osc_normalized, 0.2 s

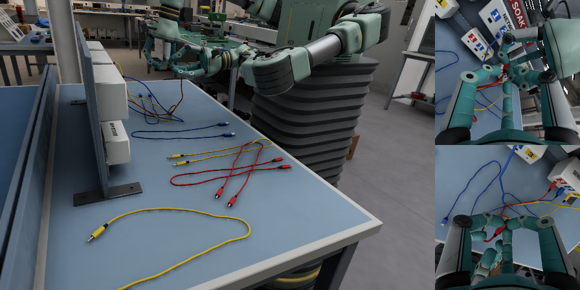R 599 -65 187, 20 -2 -98, 1 -100 2, 6, tips 0 -15 132, 6 4 131, -9 5 132. L 548 -55 199, 99 -13 -10, 10 -1 99, 26, tips 0 21 146, 18 -11 146, -19 -11 147. Base. Camera 828 814 384, -41 -79 -46, -90 43 8

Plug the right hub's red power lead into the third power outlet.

[0.000, 0.000, 0.000, 0.000, 0.000, 0.000, 1.00, 0.000, 0.000, 0.000, 0.000, 0.000, 0.000, 0.000, 0.000, 0.000, 0.067, -0.011, -0.013, 0.000, 0.000, 0.000, 0.63, 0.000, 0.000, 0.000, 0.000, 0.000, 0.000, 0.000, 0.000, 0.000, 0.000, 0.000, 0.000]
